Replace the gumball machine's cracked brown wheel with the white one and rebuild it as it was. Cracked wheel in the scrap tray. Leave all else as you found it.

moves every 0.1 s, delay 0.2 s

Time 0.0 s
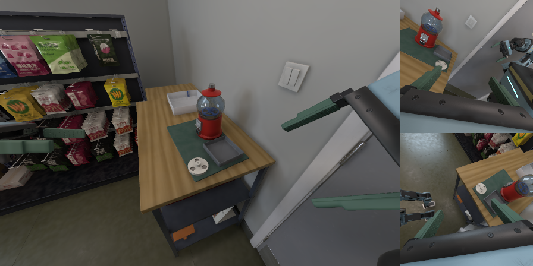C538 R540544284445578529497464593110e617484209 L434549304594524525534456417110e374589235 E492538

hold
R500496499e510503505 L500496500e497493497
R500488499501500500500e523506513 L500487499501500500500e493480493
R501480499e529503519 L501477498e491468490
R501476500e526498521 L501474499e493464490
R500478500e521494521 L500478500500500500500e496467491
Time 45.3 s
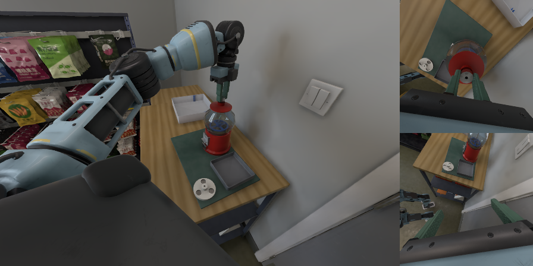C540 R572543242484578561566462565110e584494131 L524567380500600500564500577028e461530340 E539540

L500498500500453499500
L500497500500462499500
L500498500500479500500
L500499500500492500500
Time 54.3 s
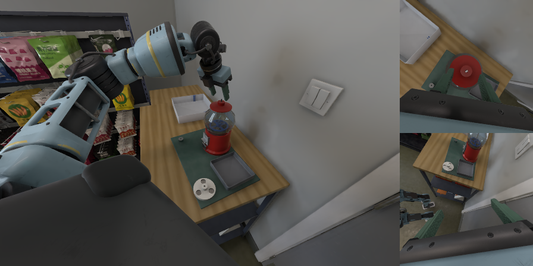C540 R572543241484578561566462565110e584494131 L522563378532590530569500428057e433532341 E539540

L505516505
L504511503
L502505502
hold
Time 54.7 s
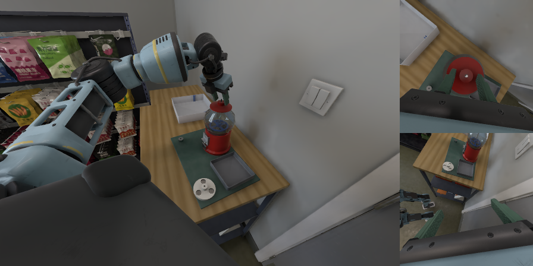C540 R572543241484578561566462565110e584493131 L525570380532590530569500428047e435534341 E539540

hold
L500500500500500499460
L500500500500500499460
L500500500500500500460
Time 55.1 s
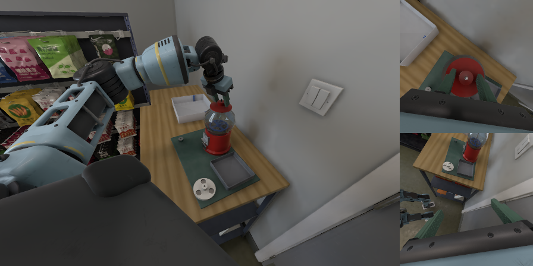C540 R572543241484578561566462565110e584494131 L525571380532590530569500428047e436535342 E539540

hold
hold
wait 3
L500496500
L500491500
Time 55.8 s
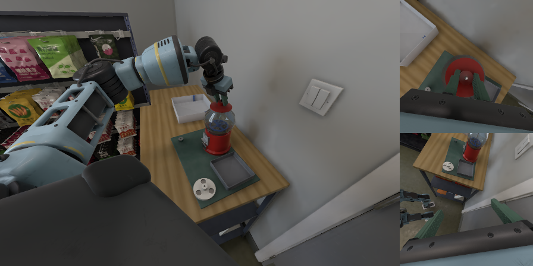C540 R572543241484578561566462565110e584494131 L525571380532590530569500428029e435535342 E539540

L500483499
L499477499
L499473499
L500475499
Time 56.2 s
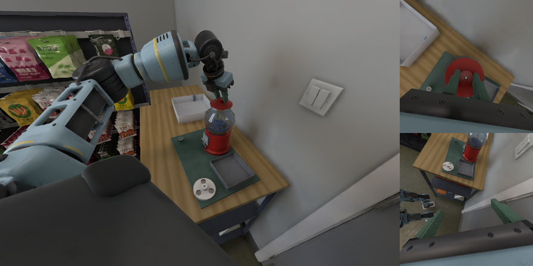C540 R572543241484578561566462565110e584494131 L525566380532590530570500428029e436534341 E539540

L500480499
L500488500
L500494500
L500498500
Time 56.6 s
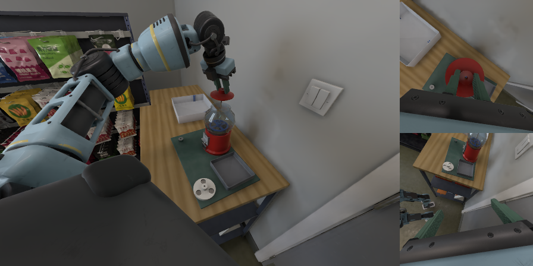C540 R572543242484578561566462565110e584493131 L525557380532590530569500428029e438530341 E539540

hold
hold
L494500501500499500500e494497499
L487500504500497500500
L475498507500495500500
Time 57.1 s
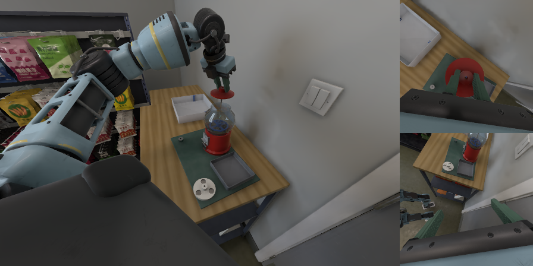C540 R572543241484578561566462565110e584493131 L525556380532590530569500428029e438529341 E539540

L464499510500492500500
L454501513500490500500
L449506515500489500500
L448513515500487500500
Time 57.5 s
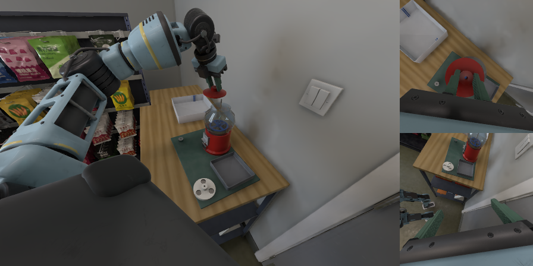C540 R572543242484578561566462565110e584494131 L515556383530590533575500433029e430530340 E539540

L450520514500487500500
L453526513500487500500
L457531513500488500500
L460536512500488500500
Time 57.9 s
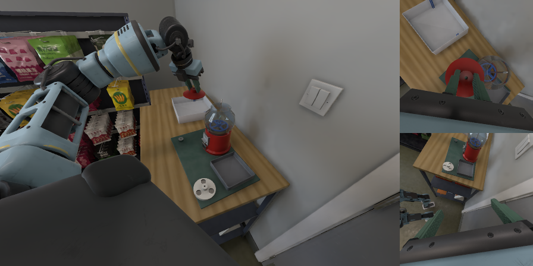C540 R572543242484578561566462565110e584494131 L493561389523590538585500448029e415535336 E539540

L462540511500488500500
L464540510500488500500
L465540510500489500500
L464541510500489500500
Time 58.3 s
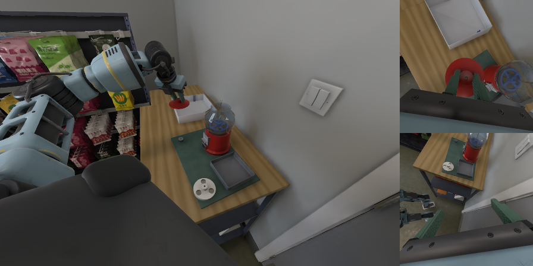C540 R572543242484578561566462565110e584494131 L475577394516590541593500464029e403542331 E539540

L464540510500488500500
L464540510500488500500
L464540510500489500500
L464541510500489500500
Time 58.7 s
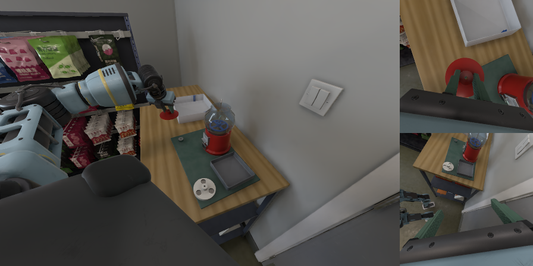C540 R572543242484578561566462565110e584494131 L460594398509590543598500481029e396547326 E539540

L464541510500488500500
L470541508500490500500
L476541507500492500500
L487536504
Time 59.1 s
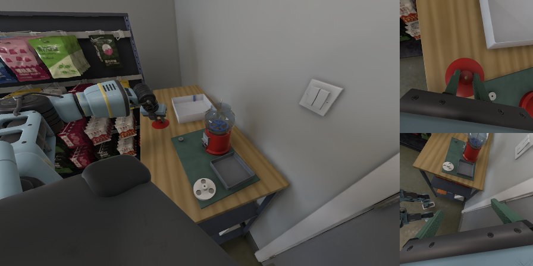C540 R572543242484578561566462565110e584494131 L444612402501590544600500498029e392550323 E539540

L496528501e504502504
L501519499e505500504
L501510500
L500505499
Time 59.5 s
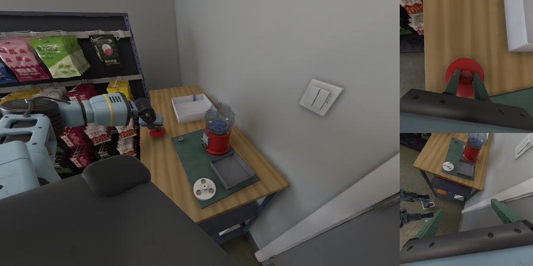C540 R572543242484578561566462565110e584493131 L437628404498590544600500505029e393552324 E539540

hold
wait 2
L500501500
L500500500500500499522
hold
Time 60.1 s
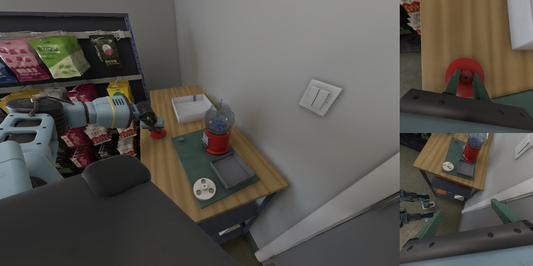C540 R572544242484578561566462565110e584493131 L437630404497590544600500505029e394552325 E539540

hold
hold
hold
hold
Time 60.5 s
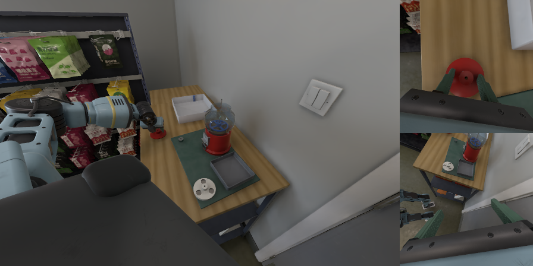C540 R572543242484578561566462565110e584493131 L437630404498590544600500505051e394552324 E539540

L500494500
L501486500500500500540
L505473498500501500540
L510464495500504500540
L520458492500508500536
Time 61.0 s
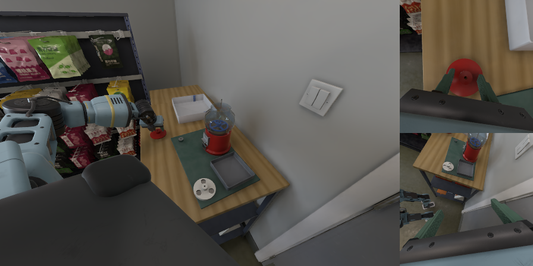C540 R572543242484578561566462565110e584493131 L438627404498590544600500505060e393552324 E539540

L530457489500511501500
L535458488500512501500
L537458487500513500500
L536459487500513500500
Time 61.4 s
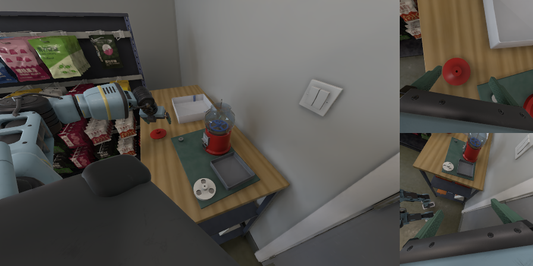C540 R572543242484578561566462565110e584493131 L446611401502590544600500495110e392549323 E539540

L537459486500513500500
L538460486500513500500e514489512
L540461486500513500500e517487512
L542463485500513500500e521487514
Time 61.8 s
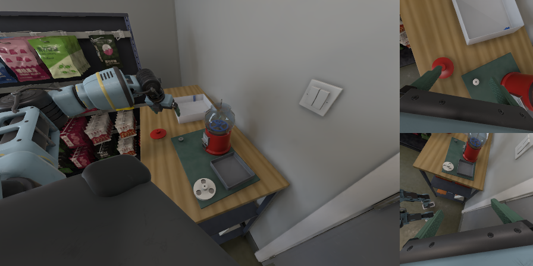C540 R572543242484578561566462565110e584493131 L462593395511590543597500476110e395547325 E539540

L543468484500513500500e523487514
L546472483500514500500
L548474482500514500500
L550479482500513501500
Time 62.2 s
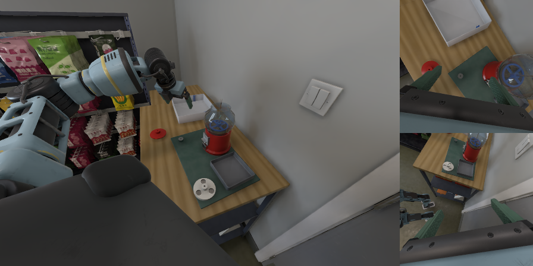C540 R572543242484578561566462565110e584493131 L480577389519590540590500457110e403541331 E539540

L551482482500513500500
L551484481500513500500e534485511
L549487482500512500500
L542498489500510500500
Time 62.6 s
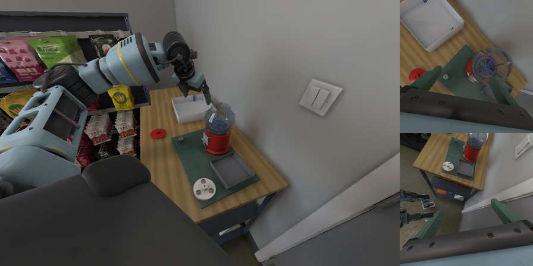C540 R572543242484578561566462565110e584493131 L501567382527590536580500440110e417536337 E539540

L534510496499507500500
L521514502
L510512504500501499500
L503508502
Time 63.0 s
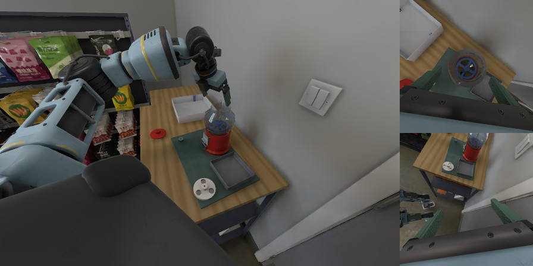C540 R572543242484578561566462565110e584493131 L520566377531590531570500429110e430533340 E539540

hold
hold
hold
L501504502
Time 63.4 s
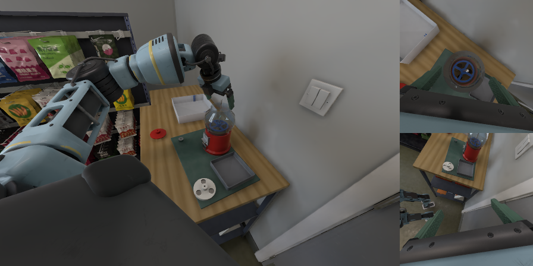C540 R572543242484578561566462565110e584493131 L523570377532590530569499428110e432534341 E539540

L502508503
L505514505
L506517506
L505515505
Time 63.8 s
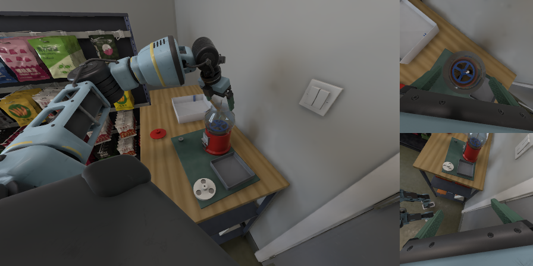C540 R572543242484578561566462565110e584493131 L523572378532590530569499428110e432535341 E539540

L504509503
L502504502
hold
hold
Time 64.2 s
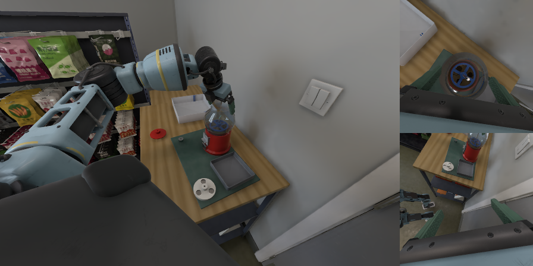C540 R572543242484578561566462565110e584493131 L525577380532590530569499428110e434537342 E539540

L500500499500500500476
hold
L500500500
hold
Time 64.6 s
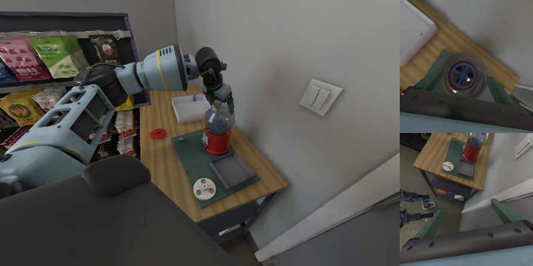C540 R572543242484578561566462565110e584493131 L525578380532590530569500428094e434537342 E539540

L500500500500500500496
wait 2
L500495500
L500489500
L500479500
L500470499
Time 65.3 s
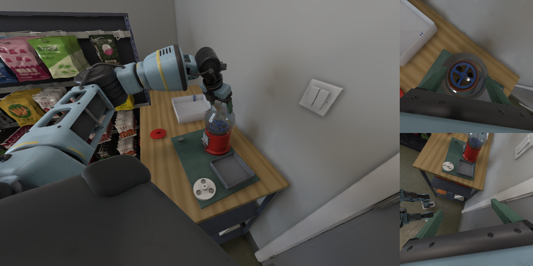C540 R572543242484578561566462565110e584493131 L525577380532590530570500428088e434537342 E539540

L499462499
L499458500e505481497
L500458499e508480497
L500456499e510480496
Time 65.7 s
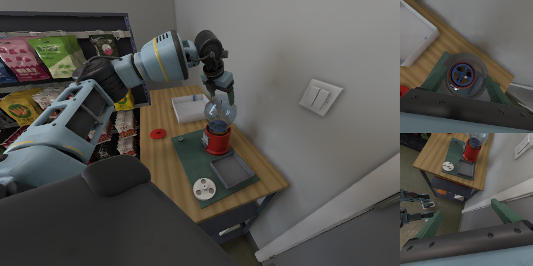C540 R572543242484578561566462565110e584493131 L525565380532590531569500428088e436533341 E539540

L500456500e510479495
L500458499
L500461499
L499467500
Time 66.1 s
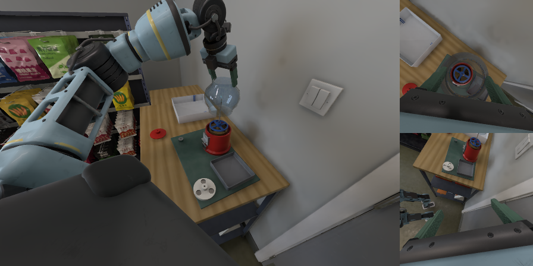C540 R572543241484578561566462565110e584493131 L525546380532590530569499428088e440524339 E539540

L500477500
L500485500
L500493500
hold
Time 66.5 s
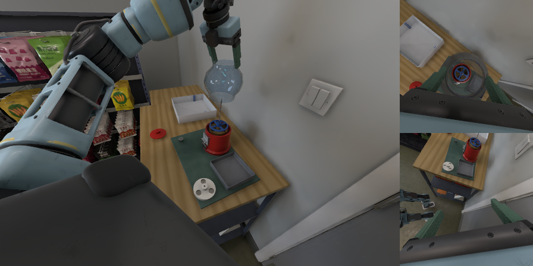C540 R572543242484578561566462565110e584493131 L525532380532590531570499428088e444518338 E539540

hold
L497496499500499500500
L493490499500498500500
L485480498500496500500
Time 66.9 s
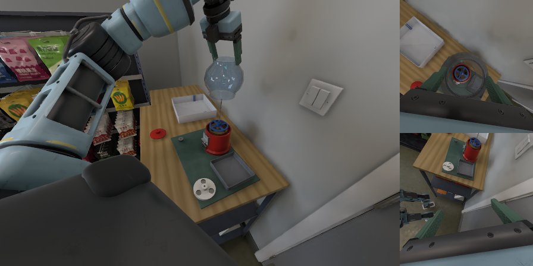C540 R572543242484578561566462565110e584493131 L525530380532590531570499428088e445517337 E539540

L477474496500494500500
L467474495500490500500
L460482494500488500500
L456500494500487500500
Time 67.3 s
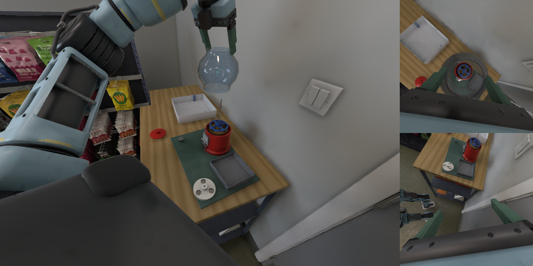C540 R572543242484578561566462565110e584494131 L517521379530590533575499433088e442514336 E539540

L456519494500487500500
L461533495500489500500
L466540496500490500500
L469543496500491501500e464523495
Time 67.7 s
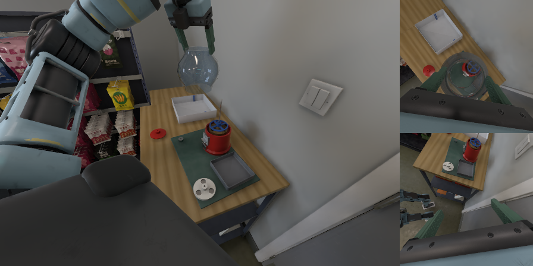C540 R572543242484578561566462565110e584494131 L499524376523589538586500449088e428516335 E539540

L470543495499491501500
L470543495499491500500
L469544496500491500500
L469544496500491500500
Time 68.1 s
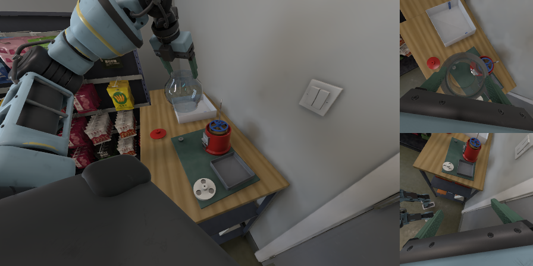C540 R572543242484578561566462565110e584494131 L485543374517590541592500461088e412527333 E539540

L469544496500491500500
L469543496500491500500
L469543495500491500500
L469543495500491500500
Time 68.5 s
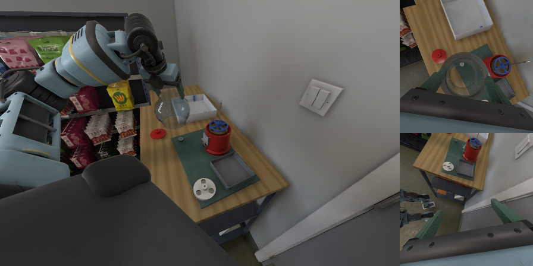C540 R572543242484578561566462565110e584494131 L472562372512589543597500474088e399538327 E539540

L469543495499491500500
L469543496499492500500
L470543496500492500500
L475543496500492500500e483513478
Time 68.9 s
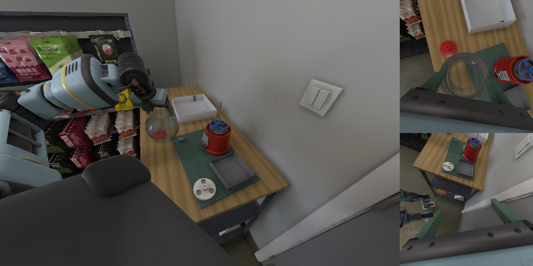C540 R572543242484578561566462565110e584494131 L458581370506590544599500487088e387546318 E539540

Re500503500 L481542497500494500500e488512484
L490536499
L498526500
L500519499
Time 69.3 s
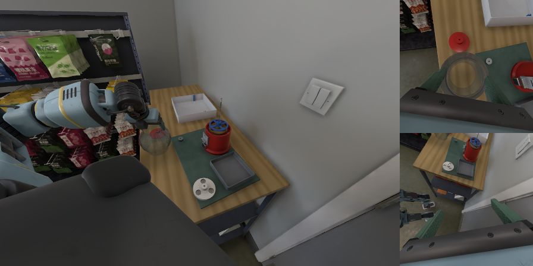C540 R572542241484578561566462565110e584494131 L448598368501590545600500497088e379551309 E539540

L500511500
hold
hold
hold
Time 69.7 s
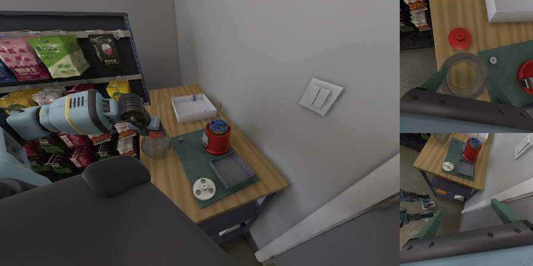C540 R572543241484578561566462565110e583494131 L448605368501590545600500497088e379551309 E539540

L500501500
L500500500500500500522
hold
hold
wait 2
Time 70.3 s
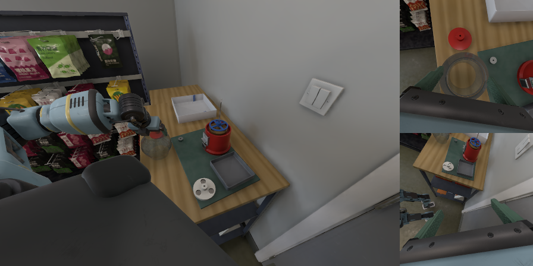C540 R572543241484578561566462565110e583494131 L448605368501590545600500497108e379551309 E539540

hold
L500494500
L502487500500500500460
L509478500501503499460
L518472501502506499460
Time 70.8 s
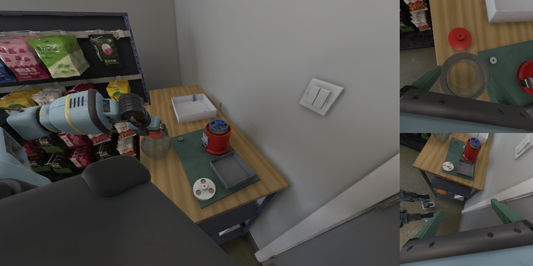C540 R572543241484578561566462565110e583494131 L448604368501589545600500497110e379551308 E539540

L534476502503511499460
L548484503504515498500
L555489504505517498500
L555490504506518498500
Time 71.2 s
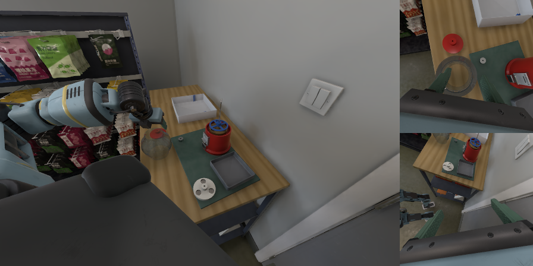C540 R572543241484578561566462565110e584494131 L456594368507588547599499488061e382550313 E539540

L556490504506518497500e527489525
L556490503506518497500e528486523
L555490503506518497500
L555492503505518498500
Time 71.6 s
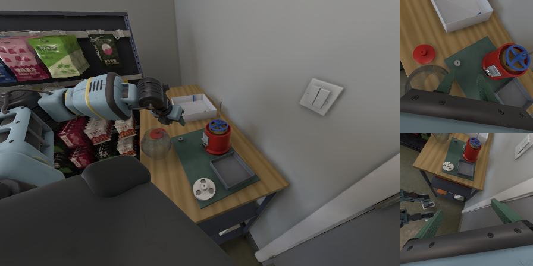C540 R572543241484578561566462565110e584493131 L480590370522584550593497463050e393546324 E539540

L556492503505518498500
L554493503505517497500
L547501506504514498500e529495514
L537510510503509498500e526496511
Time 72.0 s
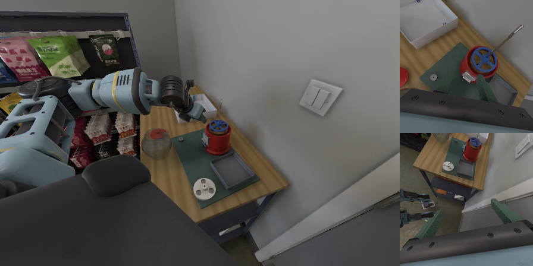C540 R572544242484578561566462565110e584493131 L504587372538579548579499439050e407542333 E539540

L523512510502505499500e518500507
L511510507e510504504
L503506504e505503502
hold
